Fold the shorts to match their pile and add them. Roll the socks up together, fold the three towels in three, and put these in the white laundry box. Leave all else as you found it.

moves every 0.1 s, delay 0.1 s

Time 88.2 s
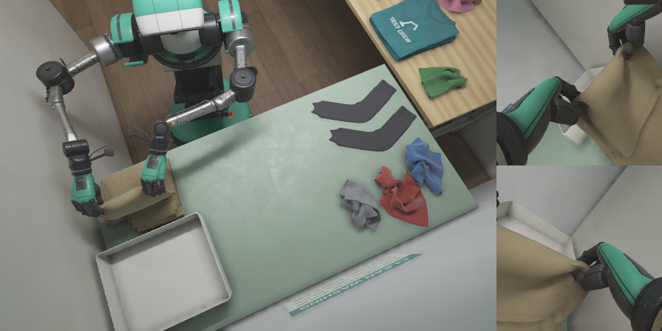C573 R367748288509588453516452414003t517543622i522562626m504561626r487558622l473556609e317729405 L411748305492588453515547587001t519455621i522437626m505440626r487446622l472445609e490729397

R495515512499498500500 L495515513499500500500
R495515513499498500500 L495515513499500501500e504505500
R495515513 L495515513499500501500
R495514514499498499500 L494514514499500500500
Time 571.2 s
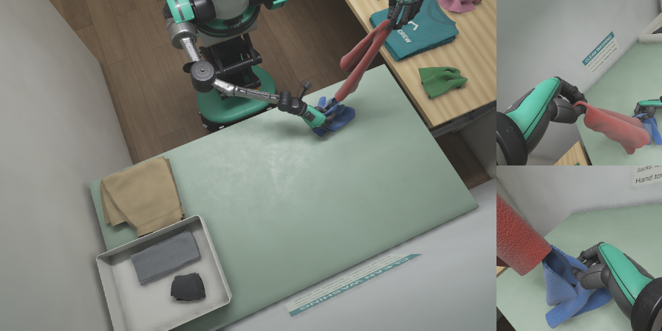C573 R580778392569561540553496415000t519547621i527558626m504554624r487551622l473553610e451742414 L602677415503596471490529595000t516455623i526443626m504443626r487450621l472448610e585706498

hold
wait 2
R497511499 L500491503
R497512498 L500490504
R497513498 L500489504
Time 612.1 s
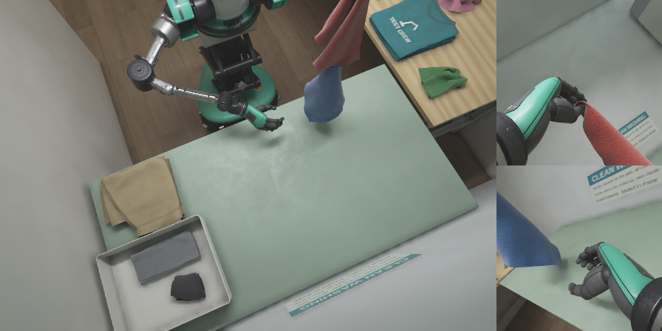C573 R524769387580549534544491411045t515517624i521577625m504577625r487577621l473580610e393741414 L566623403504550414497587550000t517455623i525442627m504447625r487452621l472450610e576697492

R507504507502515497500
R509505508502516497500
R509505508502516496500
R510505508502516496500
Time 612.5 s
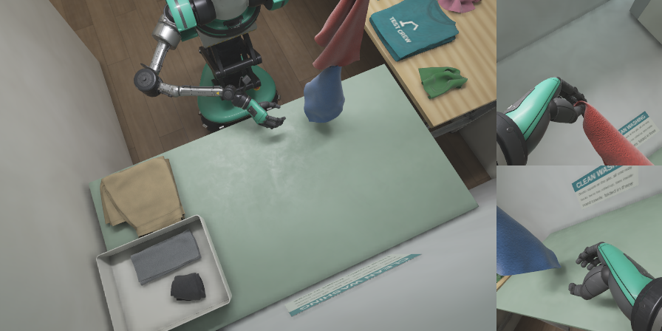C573 R527770389587545521527492404045t515517624i521577625m504577625r487577621l473580610e395756416 L566623403504550414497587550000t517455623i525442627m504447625r487452621l472450610e576697492

R511505508503516496500
R511505508503516497500
R511504508503516497500
R511504507502516497500e529519503
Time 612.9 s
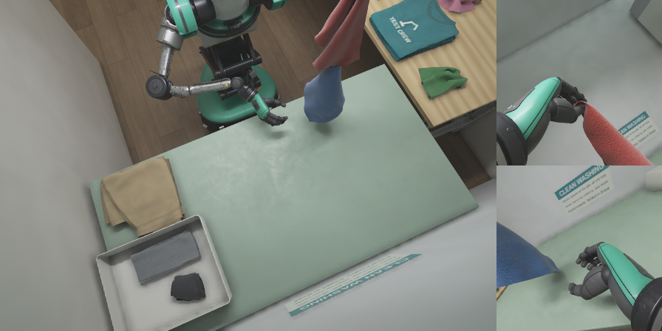C573 R531772391592540502504496400045t515517624i521577625m504577625r487577621l473580610e403768418 L566623403504550414497587550000t517455623i525442627m504447625r487452621l472450610e576697492

R512504507502516496500e531517503
R512504506501516497500e532515504
R513504506500514497500
R514504506499514498500
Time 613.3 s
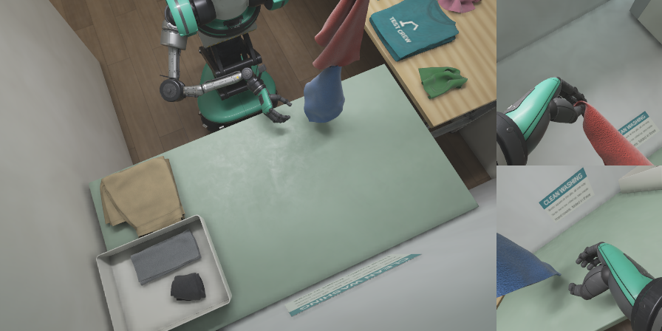C573 R535774393592536482481500402045t515517624i521577625m504577625r487577621l473580610e415775419 L566623403504550414497587550000t517455623i525442627m504447625r487452621l472450610e576697492

R514505505499513498500
R515503504499513497500
R515504503498514497500
R515503503498514497500e536503509
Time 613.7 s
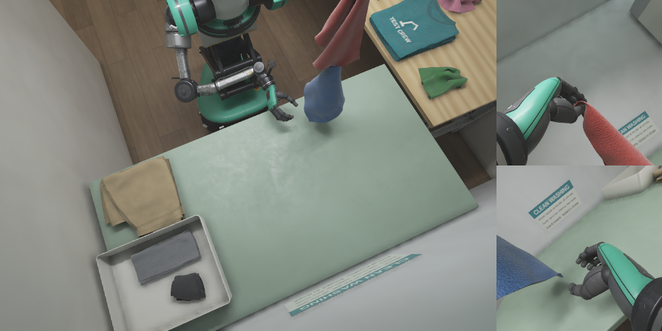C573 R541776395587532462460500408045t515517624i521577625m504577625r487577621l473580610e428780422 L566624403504550414497587550000t517455623i525442627m504447625r487452621l472450610e576697492

R515502502499513498500
R515501501499513498500
R514501500499513497500
R512500498499509498500
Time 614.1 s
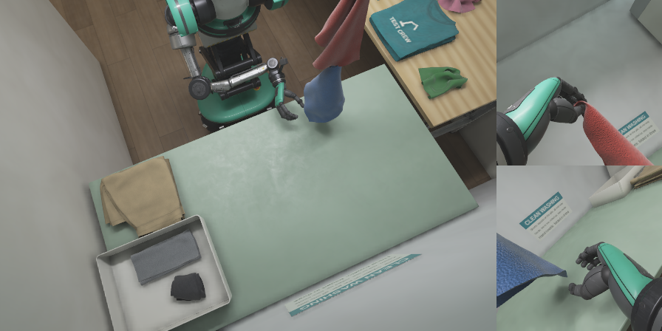C573 R547777395579529446443500418045t515517624i521577625m504577625r487577621l473580610e443781427 L566623403504550414497587550000t517455623i525442627m504447625r487452621l472450610e576697492

R511499496
R511499494
R512498492
R513498490e510492499
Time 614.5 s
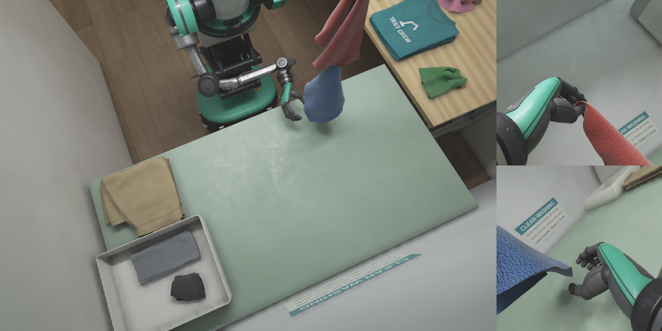C573 R552777393575527439437500422045t515517624i521577625m504577625r487577621l473580610e451780430 L566623403504550414497587550000t517455623i525442627m504447625r487452621l472450610e576697492

R513498489e511487496
R512498487e510483493
R511496487e509482492
R508497491e506487495
